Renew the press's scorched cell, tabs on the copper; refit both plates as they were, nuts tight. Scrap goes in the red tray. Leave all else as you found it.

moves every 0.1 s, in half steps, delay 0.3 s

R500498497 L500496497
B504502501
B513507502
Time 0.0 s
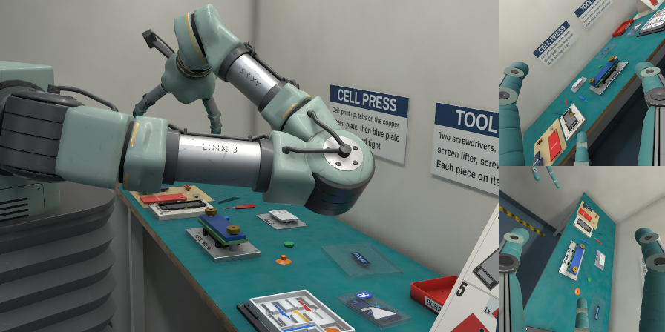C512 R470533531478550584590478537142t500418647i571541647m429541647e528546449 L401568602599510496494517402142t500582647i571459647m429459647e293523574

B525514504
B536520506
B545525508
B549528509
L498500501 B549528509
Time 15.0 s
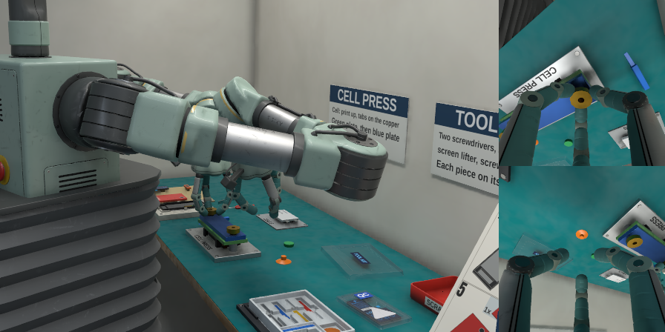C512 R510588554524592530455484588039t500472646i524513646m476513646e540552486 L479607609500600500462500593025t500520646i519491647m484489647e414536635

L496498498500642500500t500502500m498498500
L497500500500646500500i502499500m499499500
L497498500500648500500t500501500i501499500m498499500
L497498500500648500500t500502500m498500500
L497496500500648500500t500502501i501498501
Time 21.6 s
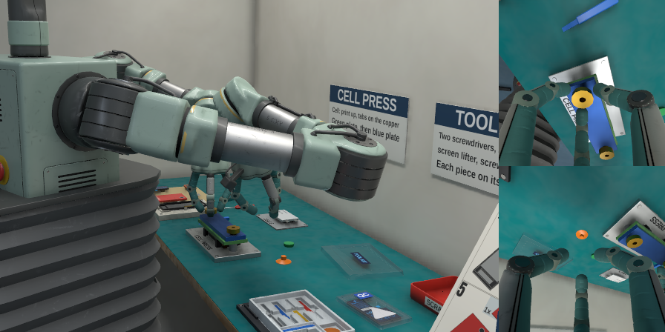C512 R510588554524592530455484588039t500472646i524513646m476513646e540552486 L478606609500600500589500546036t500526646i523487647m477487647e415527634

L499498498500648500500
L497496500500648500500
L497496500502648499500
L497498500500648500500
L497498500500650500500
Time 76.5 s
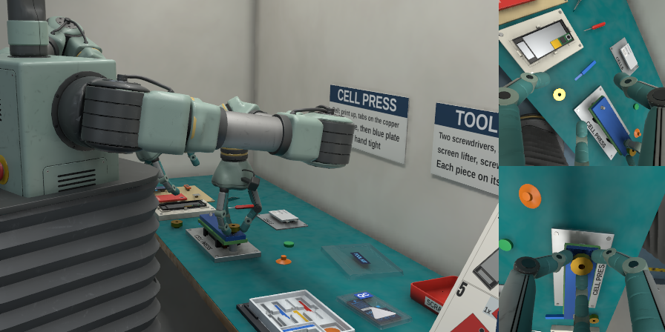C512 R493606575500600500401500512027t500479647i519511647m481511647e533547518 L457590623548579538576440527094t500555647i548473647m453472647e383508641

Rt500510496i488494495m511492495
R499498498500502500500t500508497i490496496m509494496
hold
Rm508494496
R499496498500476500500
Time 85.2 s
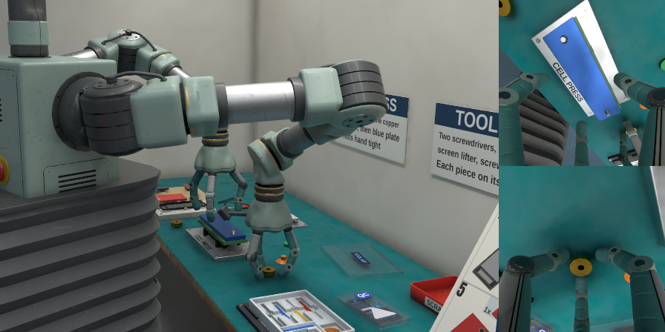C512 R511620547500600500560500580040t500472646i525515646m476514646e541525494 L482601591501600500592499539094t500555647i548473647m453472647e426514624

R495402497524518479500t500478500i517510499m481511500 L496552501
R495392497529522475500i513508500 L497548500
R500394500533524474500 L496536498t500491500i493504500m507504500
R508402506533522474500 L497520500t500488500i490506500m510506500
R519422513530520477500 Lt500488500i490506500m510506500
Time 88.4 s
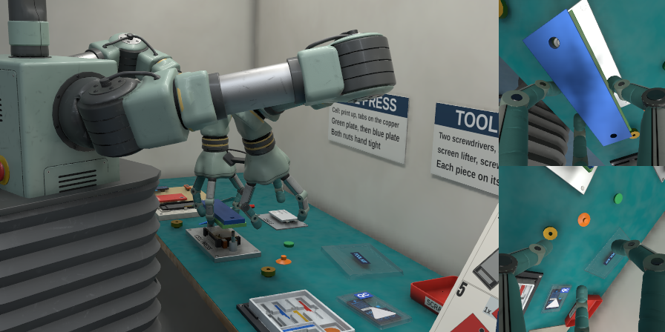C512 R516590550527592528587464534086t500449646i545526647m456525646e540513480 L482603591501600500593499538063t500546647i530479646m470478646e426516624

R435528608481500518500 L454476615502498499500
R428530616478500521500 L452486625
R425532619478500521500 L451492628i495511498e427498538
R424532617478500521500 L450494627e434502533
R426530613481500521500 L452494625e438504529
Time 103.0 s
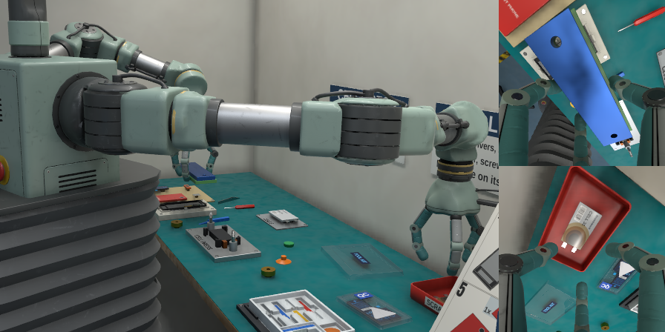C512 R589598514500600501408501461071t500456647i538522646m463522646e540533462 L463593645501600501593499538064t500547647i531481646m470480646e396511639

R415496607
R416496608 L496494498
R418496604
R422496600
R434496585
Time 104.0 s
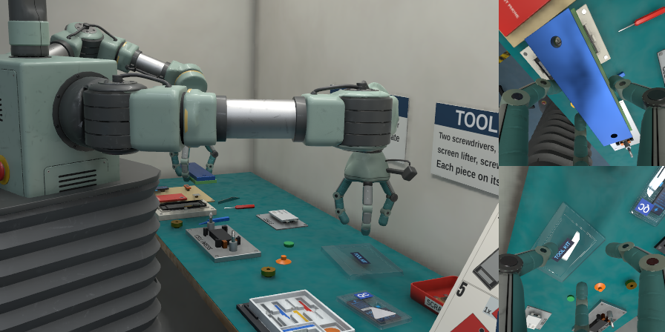C512 R559596555500600500408500461071t500456647i538522646m463522646e542533486 L463593645500600501593499538064t500547647i531481646m470480646e396511639

hold
hold
B502506497
B505517491
B509529484
B512539479
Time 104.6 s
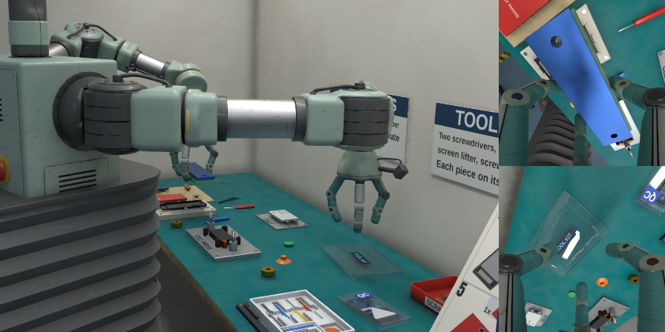C512 R557596558500600500408500461071t500456647i538522646m463522646e542534488 L463593645501600501593499538064t500547647i531481646m470480646e396511639

B516548475
B518555471
B520559468
B520561466
B520561466
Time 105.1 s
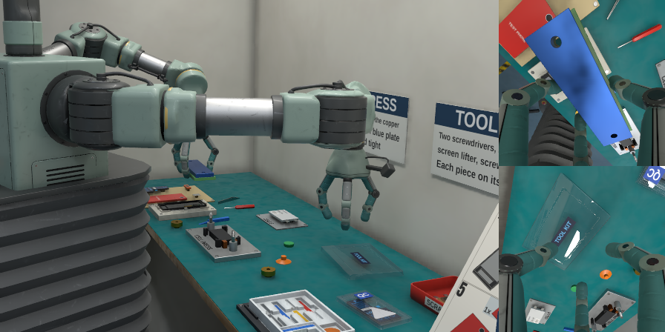C512 R551596563500600500406500467071t500456647i538522646m463522646e532533495 L463593656501600501595499532064t500547647i531481646m470480646e395511655

B520559468
B518554471
B515547475
B512538480
B509527485
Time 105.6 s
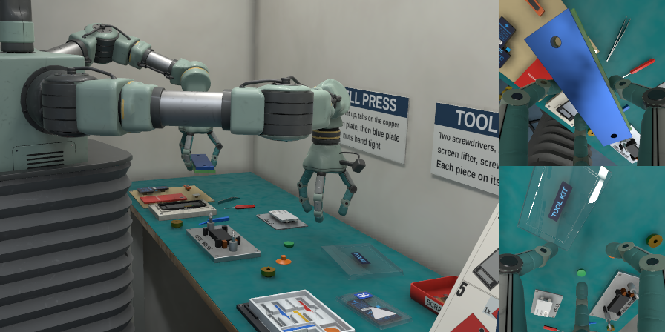C512 R540596575500600500402500479071t500456647i538522646m463522646e513534509 L464593678501600501598499520064t500547647i531481646m470480646e397511685

R501498492 B505516491
hold
hold
hold
hold
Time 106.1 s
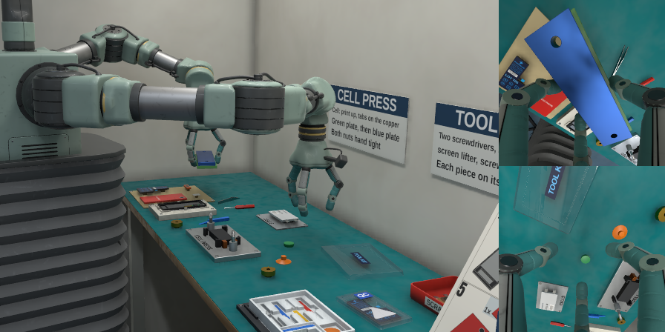C512 R535596583501600500401501485071t500456647i538522646m463522646e503534518 L466593691501600500599499513064t500547647i531481646m470480646e400511701

hold
hold
hold
hold
hold
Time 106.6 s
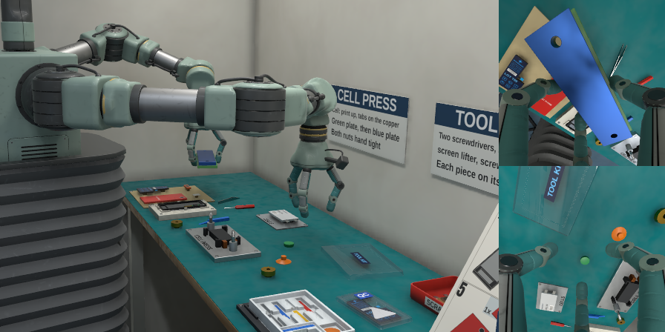C512 R535596582500600500401500486071t500456647i538522646m463522646e503533518 L467593690501600501599499513064t500547647i531481646m470480646e400511702

hold
hold
hold
R493496519500498500500t500494499i505503500m495503500
R485496541500494500500
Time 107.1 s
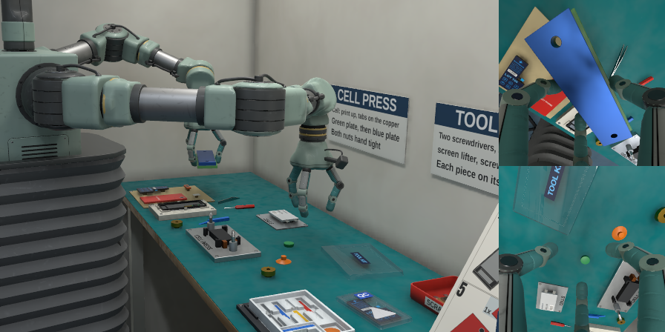C512 R535596582500600500401500485071t500456647i538522646m463522646e503533518 L466593690501600501599499513064t500547647i531481646m470480646e400511702

R475496576500490500500t500496500
R470498604500488500500
R464498625500486500500
R461498636500484500500
R459496640500484500500
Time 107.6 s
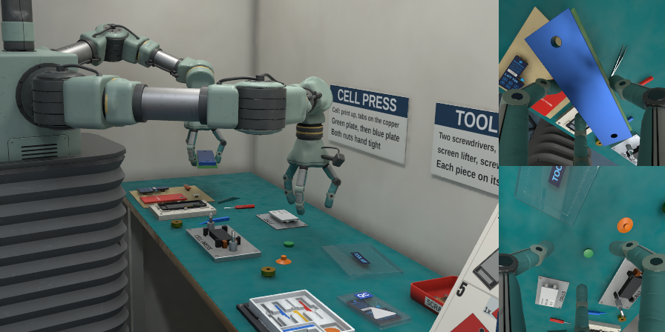C512 R533596589500600500402500482082t500451646i542524646m458524646e504533523 L466593690501600501599499513064t500547647i531481646m470480646e400511702

R459496640500484500500
R460496639502484499500
R461504636502484499500
R465526619502484499500
R470552597500484500500
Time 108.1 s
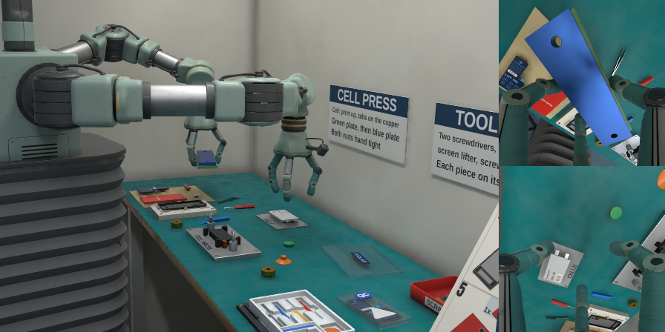C512 R526596617499600500404499472082t500451647i542524646m458524646e504533547 L466593690501600501599499513064t500547647i531481646m470480646e400511702

R481562561500488500500
R489556530502492499500
R497538508502496499500
R497518500
hold
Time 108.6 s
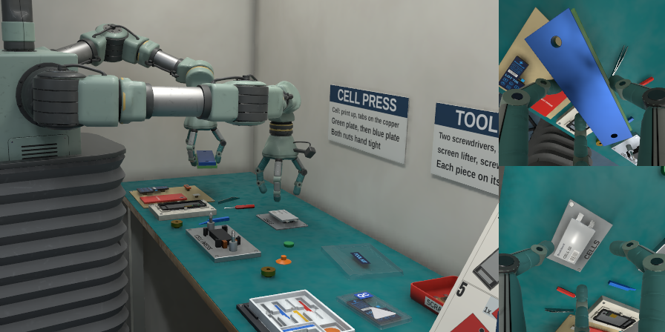C512 R520604638499600499408499462082t500451647i542524646m458524646e497537570 L466593690501600501599499513064t500547647i531481646m470480646e400511702

hold
hold
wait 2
R499498493
hold
hold
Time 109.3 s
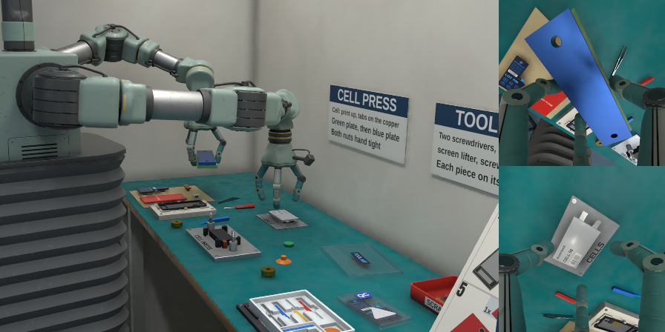C512 R520607639500600500408500461082t500451647i542524646m458524646e496540572 L466593690501600501599499513064t500547647i531481646m470480646e400511702

hold
hold
R497510497
R499524496
R500540497
R500546497
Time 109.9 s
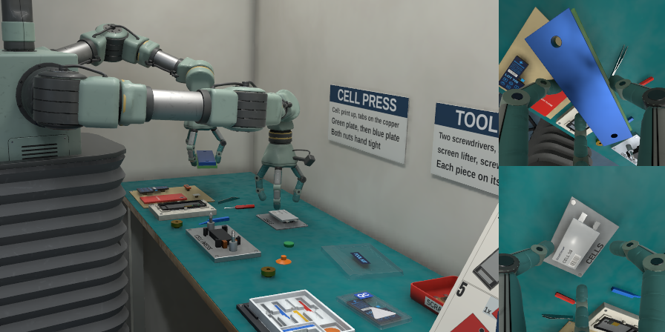C512 R521608638500600500408500461082t500451647i542524646m458524646e497540572 L466593690501600501599499513064t500547647i531481646m470480646e400511702

R500546497
R499536496
R497524497
R497510497
hold
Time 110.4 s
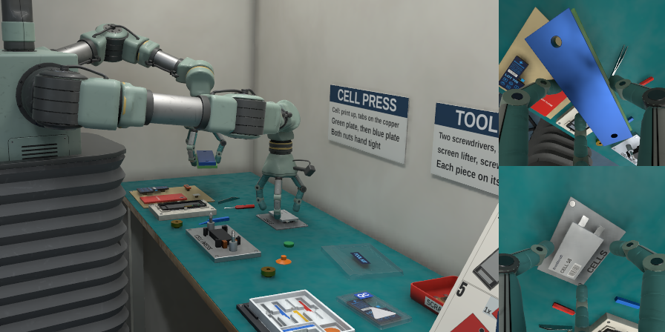C512 R521615638500600500408500461082t500451647i542524646m458524646e496545573 L466593690501600501599499513064t500547647i531481646m470480646e400511702

Rt500504500i496498500m504498500
Rt500512500i489494500m510494500
Rt500512500m510494500
Rt500512500i490494500m510494500
Rt500501499i497497500m500499500
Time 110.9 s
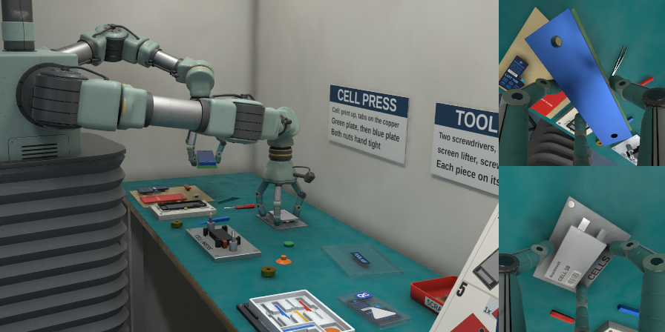C512 R521618638500600500408500461081t500452647i542524646m458524646e495547573 L466593690501600501599499513064t500547647i531481646m470480646e400511702

Rt500505498i496496499m505496499
Rt500510497i491493497m510493497
Rt500514497i487491496m514491496
Ri489491496m511491496
Rt500516496i491490497m508490497
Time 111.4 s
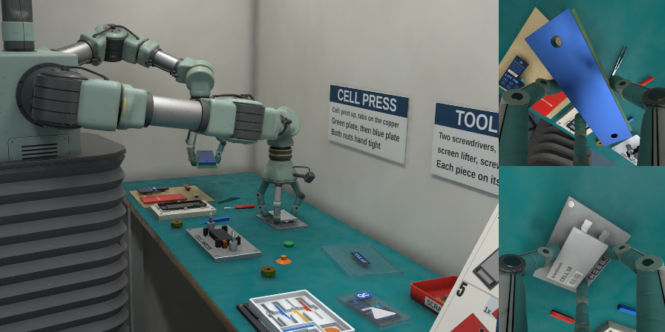C512 R521618638500600500408500461064t500459647i533520647m466520647e495547573 L466593690501600501599499513064t500547647i531481646m470480646e400511702

Rt500515497i494490498
Rm506489498
hold
Ri494489497m505489497
hold
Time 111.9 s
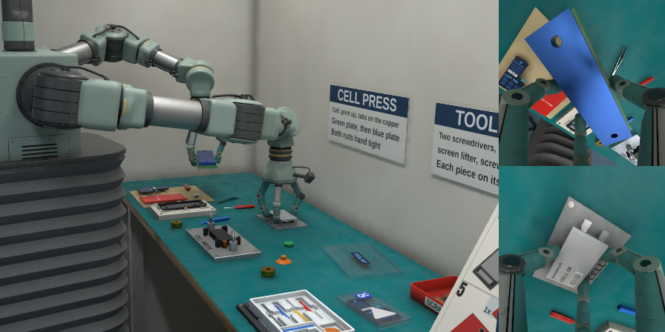C512 R521618638500600500408500461056t500460646i528519645m472519645e495547573 L466593690501600501599499513064t500547647i531481646m470480646e400511702

R497486497i495489497m505489497
R497470497i490492497m510492497
R495442494
R491414489
R479398473
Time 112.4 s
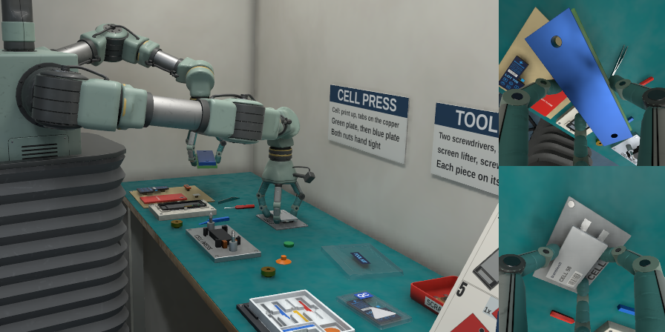C512 R521618638500600500408500461056t500459647i528518645m472518645e495547573 L466593690501600501599499513064t500547647i531481646m470480646e400511702

R461396451i494491497m506491497
R443414427
R428442409500500500500e529478399 Le506504498
R417468397
R414484392
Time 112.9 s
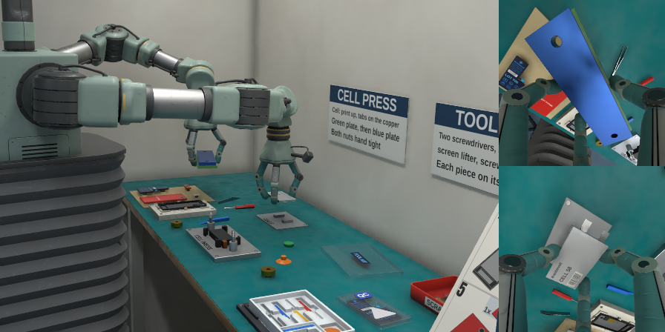C512 R518603635500600500408500461053t500460647i526519645m474519645e499537567 L466593690501600501599499513064t500547647i531481646m470480646e400511702

R411494389i495490497m505490497
R412496391
R409498391498502501500
R409498391
R417510400
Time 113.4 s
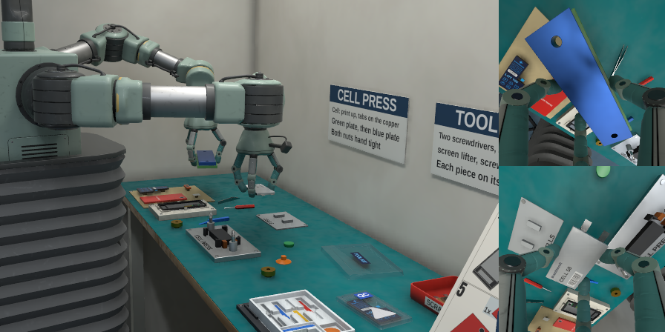C512 R503596616501600500408501461053t500460647i526519645m474519645e504535545 L466593690501600501599499513064t500547647i531481646m470480646e400511702

R432530414
R450546438i495489497
R470552462
R486542483
Ri493492497m507492497
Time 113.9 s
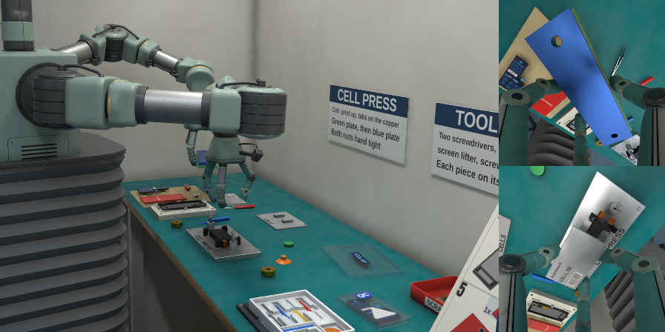C512 R487597595501600500408501462053t500460647i526519645m474518645e504537527 L466593690501600501599499513064t500547647i531481646m470480646e400511702

hold
R497500500
hold
R497498500
hold
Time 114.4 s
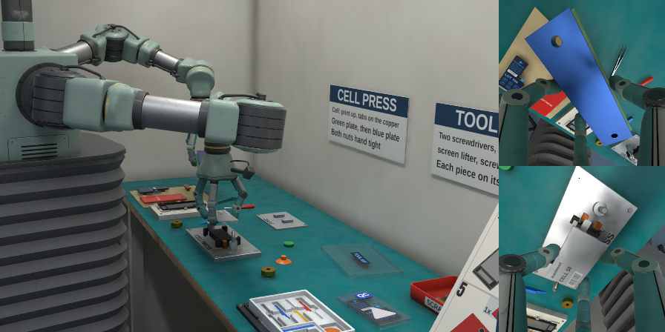C512 R483605591500600500408500462053t500460647i526519645m475519645e503542524 L466593690501600501599499513064t500547647i531481646m470480646e400511702

hold
R498498501
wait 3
R496516501502500499500
R494534502503498497500
R494546500 L496496498500500497500
R496544498
R496536498
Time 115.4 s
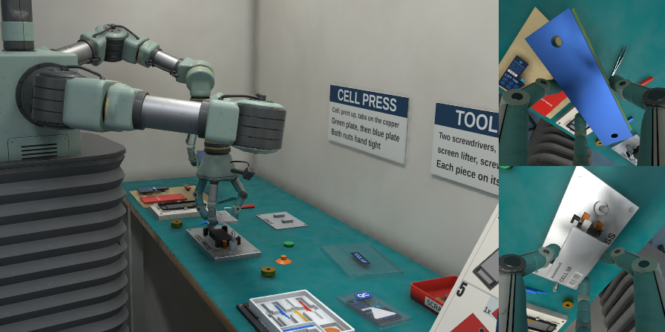C512 R483606591500600500408500462053t500460647i526519645m475519645e503543524 L466593690501600501599499513064t500547647i531481646m470480646e400511702

R497526500t500511497i495494498m505494498
Rt500504499i498498499m502498499 L499494498
Rt500499500i501500500m499500500
Rt500498500i502501500m497501500
Rt500497500i503501500m496501500
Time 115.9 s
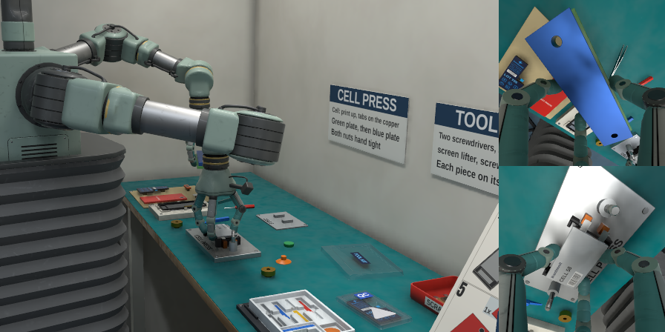C512 R483615591501600501408502461053t500460647i526519645m475519645e503548524 L466593690502600501599498513064t500547647i531481646m470480646e399511702

Rt500496500i504502500m495502500
Rt500492500i513505501m486505501
Rt500496500i516504501m484505502
Rt500499500i516504501m484504502
R499498498i512501501m490501501
